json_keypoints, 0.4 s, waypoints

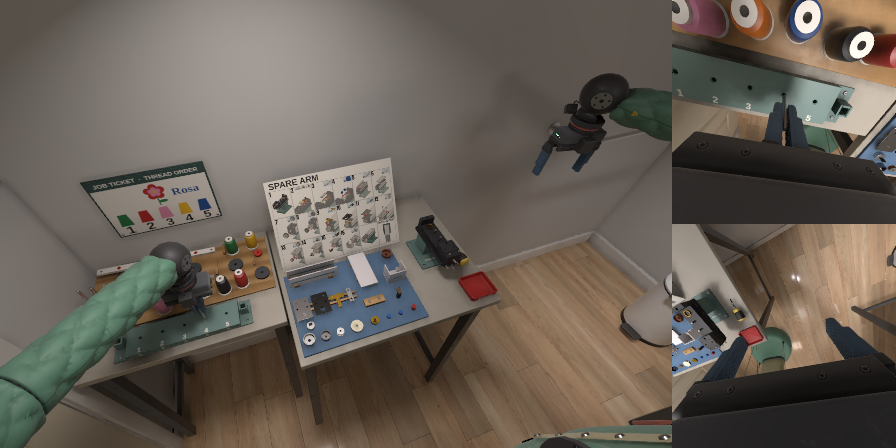R 754 -341 1189, 0 0 -100, 0 -100 0, 110. L 599 676 933, -3 -1 -100, 19 -98 0, 6. Base. Camera 125 361 1722, 68 -9 -73, -13 -99 0
{"right": {"points": [754.5, -341.3, 1309.3, 754.3, -276.4, 1189.2, 754.3, -406.4, 1189.3]}, "left": {"points": [602.3, 676.5, 1052.9, 601.2, 662.9, 933.0, 596.3, 688.4, 932.9]}, "base": [0.0, 0.0, 0.000]}

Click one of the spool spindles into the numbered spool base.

{"right": {"points": [754.5, -341.4, 1309.2, 754.2, -276.5, 1189.2, 754.3, -406.5, 1189.3]}, "left": {"points": [601.2, 676.1, 1045.9, 599.0, 665.9, 926.0, 595.2, 685.6, 926.0]}}
